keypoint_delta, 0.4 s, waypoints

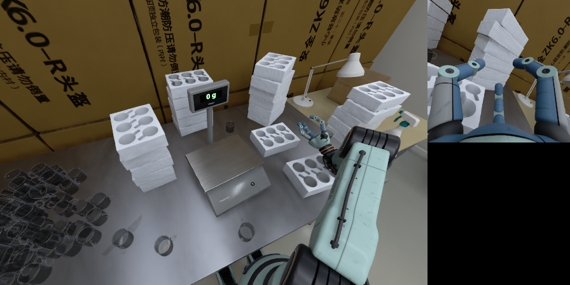R 480 536 642, -40 -29 87, 91 -3 41, 57, tips 0 -36 146, 32 18 147, -32 19 146. Base. Head -22 47. Camera 1505, 0 73 68, 100 0 0

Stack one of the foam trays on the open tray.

R444456548510632505480586504t500503500i496498500m504498500 B500500500 E500500
